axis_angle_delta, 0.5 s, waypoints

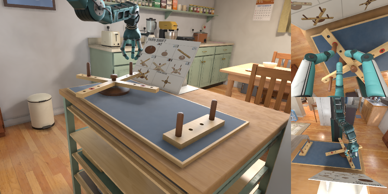R 607 249 172, 0 0 -100, -66 -75 0, 33, tips 0 -24 152, 21 12 152, -22 13 152. Base. Camera -2 -661 332, 58 74 -34, 79 -61 4

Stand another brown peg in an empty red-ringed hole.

position: -6.9 -18.7 2.4; rotation: 0.01 0.01 -1.00 6.6; gripper: 3.8; thumb: 0.0 -0.3 0.0; index: 0.3 0.2 0.0; middle: -0.2 0.1 0.1
base: 0.0 0.0 0.0
